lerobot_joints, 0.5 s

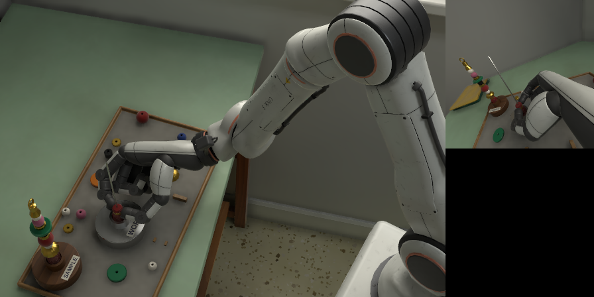R joints 12 27 130 97 61 -104, 600 132 61, 8 83 -56, 100 -10 0, 5, tips 25 48 155, 25 85 157, 9 64 89, -14 61 79, -31 59 72. Torso joints 464. Base. Camera 102 588 1144, 30 -51 -80, -86 -52 0
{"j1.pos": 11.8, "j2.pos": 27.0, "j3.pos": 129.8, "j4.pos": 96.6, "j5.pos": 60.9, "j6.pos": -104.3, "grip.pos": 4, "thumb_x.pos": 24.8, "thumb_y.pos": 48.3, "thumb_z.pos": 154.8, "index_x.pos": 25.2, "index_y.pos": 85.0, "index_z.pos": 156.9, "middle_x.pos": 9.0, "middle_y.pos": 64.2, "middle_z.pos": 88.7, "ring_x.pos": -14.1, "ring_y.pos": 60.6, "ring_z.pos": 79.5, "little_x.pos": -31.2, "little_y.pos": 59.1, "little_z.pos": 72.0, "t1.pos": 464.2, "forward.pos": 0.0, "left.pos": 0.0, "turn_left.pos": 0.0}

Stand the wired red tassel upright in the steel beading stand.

{"j1.pos": 11.7, "j2.pos": 26.9, "j3.pos": 129.9, "j4.pos": 96.8, "j5.pos": 60.9, "j6.pos": -104.5, "grip.pos": 6, "thumb_x.pos": 25.0, "thumb_y.pos": 46.7, "thumb_z.pos": 154.7, "index_x.pos": 25.2, "index_y.pos": 86.4, "index_z.pos": 156.7, "middle_x.pos": 9.1, "middle_y.pos": 64.2, "middle_z.pos": 88.6, "ring_x.pos": -14.8, "ring_y.pos": 60.3, "ring_z.pos": 79.7, "little_x.pos": -30.5, "little_y.pos": 59.1, "little_z.pos": 72.0, "t1.pos": 464.2, "forward.pos": -0.1, "left.pos": 0.0, "turn_left.pos": 0.0}
